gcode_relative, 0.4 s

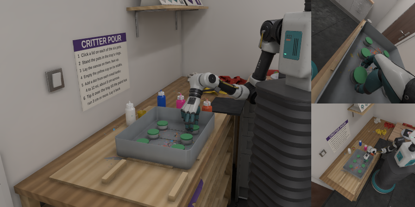R 398 -217 54, 0 0 -100, 73 69 0, 63, tips 15 8 124, 24 86 126, 6 85 125, -10 40 63, -22 40 56. Base. Camera 878 871 568, -25 -92 -32, -96 28 -4

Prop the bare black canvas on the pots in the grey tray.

G91 G1 X9.4 Y-2.4 Z32.9 A1.5 B-2.6 C-1.3 S43.9
M100 (thumb) -0.1 12.1 0.0
M100 (index) 0.0 -10.6 0.0
M100 (middle) 0.1 -11.7 0.0
M100 (ring) 0.0 0.0 2.1
M100 (little) 0.6 0.0 3.8
